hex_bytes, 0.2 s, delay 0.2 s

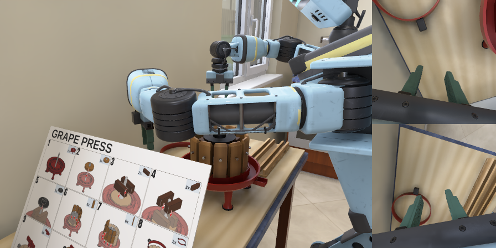R 141 260 1134, 1 100 0, 99 -1 -11, 44. L -130 340 835, 1 100 0, 41 -1 -91, 44. Base. Camera 1264, 0 31 95, 100 1 0

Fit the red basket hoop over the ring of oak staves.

6FB6D4A3E807800A1598E9917A39358058005C999A800800800
